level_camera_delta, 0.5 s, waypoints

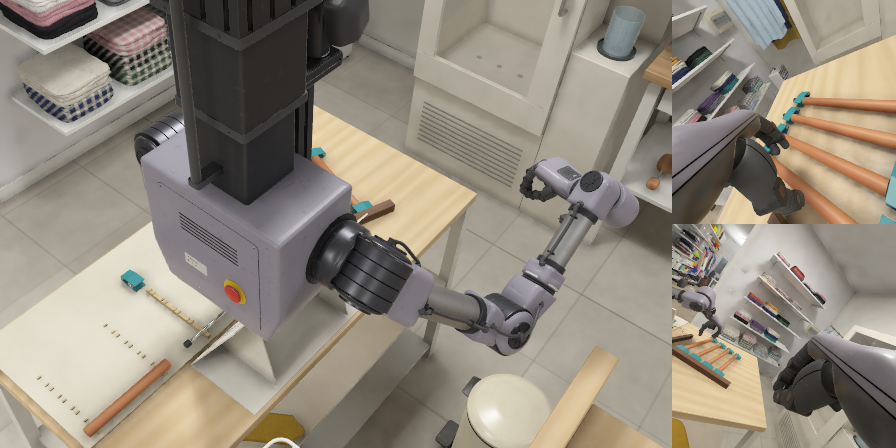R 472 1088 1147, -26 87 42, -45 -50 74, 0, tips 15 41 124, 21 51 125, 5 49 125, -12 41 60, -27 39 55. L -69 1339 1391, -2 100 3, 3 3 -100, 58, tips 15 -10 124, 24 -83 126, 5 -83 125, -11 -40 66, -27 -37 59. Base. Camera 2231, 4 73 69, 100 -5 0

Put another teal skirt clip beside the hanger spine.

R500500500500500500501t500503499i500498499m500500500r500500500l500500500 L374507442502438500499t500500500i500500500m500500500r500500500l500500500 B500500500
